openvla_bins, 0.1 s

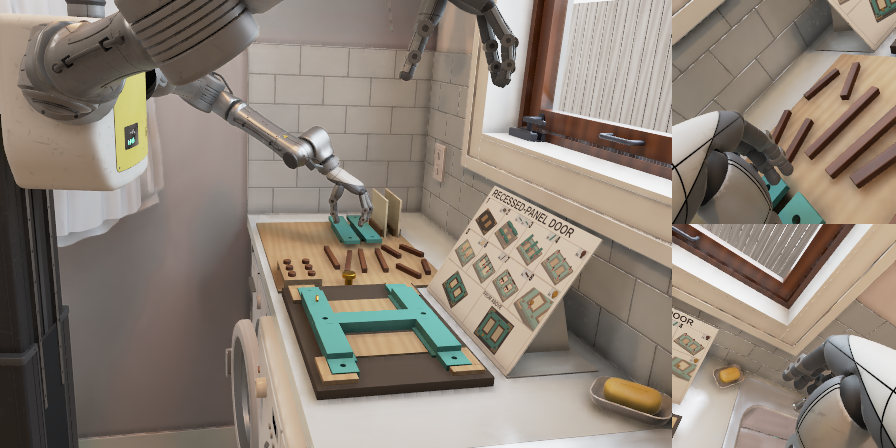R 155 -200 819, -5 96 28, 100 6 -3, 104, tips 9 -10 133, 25 112 135, 7 113 135, -11 113 131. L 35 -11 1716, -5 96 28, -99 -8 9, 51, tips 13 -17 134, 25 -84 136, 7 -84 136, -11 -85 131. Base. Camera 560, 5 -96 -28

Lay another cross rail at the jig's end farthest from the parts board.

128 128 128 128 128 128 255 128 128 128 128 128 128 128 128 128 128 128 128 126 123 147 128 116 126 124 128 128 128 128 128 128 128 128 128 128 128 128 128 128 128
